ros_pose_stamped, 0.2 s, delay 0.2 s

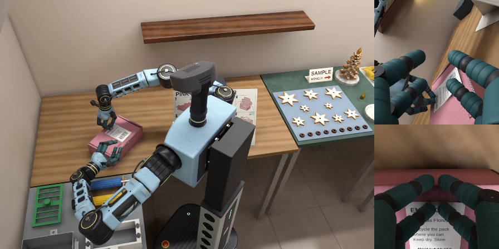R 564 26 94, 9 0 -100, 7 -100 0, 3, tips 19 -10 131, 19 9 131, -19 9 131, -19 -9 131. L 388 145 170, 7 -100 0, -53 -4 -85, 23, tips 18 19 131, 19 -19 131, -19 -19 131, -19 19 131. Base. Camera -394 762 1351, 37 -57 -73, -82 -57 3
right_pose: {position: {x: 0.5641, y: 0.0262, z: 0.0941}, orientation: {x: -0.998, y: -0.034, z: -0.046, w: 0.001}}
right_gripper: {position: 0.0028}
right_thumb: {thumb_x: 0.0189, thumb_y: -0.0097, thumb_z: 0.1308}
right_index: {index_x: 0.0186, index_y: 0.0092, index_z: 0.1310}
right_middle: {middle_x: -0.0186, middle_y: 0.0089, middle_z: 0.1308}
right_ring: {ring_x: -0.0186, ring_y: -0.0092, ring_z: 0.1308}
left_pose: {position: {x: 0.3881, y: 0.1451, z: 0.1698}, orientation: {x: 0.219, y: -0.672, z: 0.686, w: 0.173}}
left_gripper: {position: 0.0225}
left_thumb: {thumb_x: 0.0185, thumb_y: 0.0193, thumb_z: 0.1311}
left_index: {index_x: 0.0186, index_y: -0.0194, index_z: 0.1312}
left_middle: {middle_x: -0.0186, middle_y: -0.0187, middle_z: 0.1314}
left_ring: {ring_x: -0.0186, ring_y: 0.0192, ring_z: 0.1314}
base: {forward: 0.0000, left: 0.0000, turn_left: 0.000}

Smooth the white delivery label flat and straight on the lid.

right_pose: {position: {x: 0.5595, y: 0.0269, z: 0.1041}, orientation: {x: -0.998, y: -0.030, z: -0.052, w: 0.001}}
right_gripper: {position: 0.0027}
right_thumb: {thumb_x: 0.0185, thumb_y: -0.0100, thumb_z: 0.1308}
right_index: {index_x: 0.0186, index_y: 0.0097, index_z: 0.1308}
right_middle: {middle_x: -0.0186, middle_y: 0.0149, middle_z: 0.1328}
right_ring: {ring_x: -0.0186, ring_y: -0.0137, ring_z: 0.1328}
left_pose: {position: {x: 0.3899, y: 0.1446, z: 0.1692}, orientation: {x: 0.219, y: -0.672, z: 0.686, w: 0.174}}
left_gripper: {position: 0.0226}
left_thumb: {thumb_x: 0.0185, thumb_y: 0.0192, thumb_z: 0.1312}
left_index: {index_x: 0.0186, index_y: -0.0187, index_z: 0.1312}
left_middle: {middle_x: -0.0186, middle_y: -0.0189, middle_z: 0.1314}
left_ring: {ring_x: -0.0186, ring_y: 0.0201, ring_z: 0.1322}
